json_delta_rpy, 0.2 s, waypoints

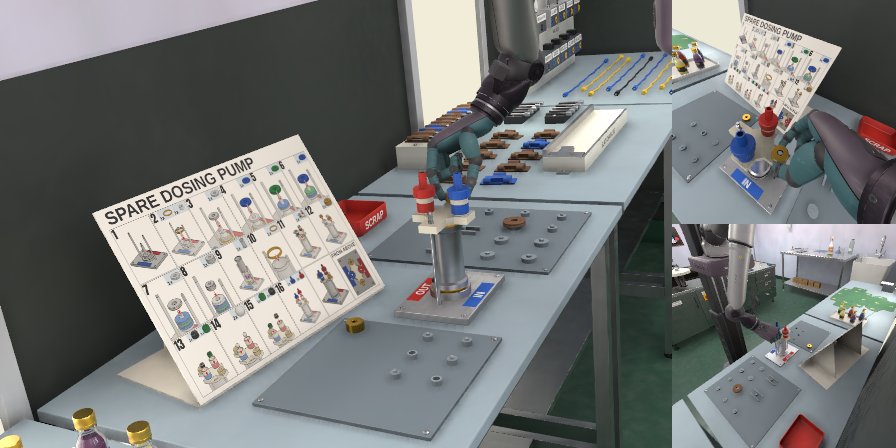R 490 -47 965, -12 46 -88, 96 26 1, 12, tips 13 25 124, 16 62 125, 7 43 64, -9 41 58, -21 40 52. Base. Camera -13 1119 1369, 50 -80 -32, -86 -49 -13

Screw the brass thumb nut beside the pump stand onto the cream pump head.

{"arm": {"position": {"x": -2.2, "y": -0.3, "z": 0.1}, "rotation": {"roll": -0.2, "pitch": 0.3, "yaw": -33.4}, "grip": 0.00, "thumb": {"thumb_x": 3.3, "thumb_y": 12.7, "thumb_z": -2.9}, "index": {"index_x": 1.1, "index_y": -11.1, "index_z": -3.2}, "middle": {"middle_x": 0.0, "middle_y": 1.0, "middle_z": -0.9}, "ring": {"ring_x": -1.0, "ring_y": 0.9, "ring_z": -1.9}, "little": {"little_x": 0.2, "little_y": 0.5, "little_z": -0.5}}, "base": {"forward": 0.0, "left": 0.2, "turn_left": 0.0}}
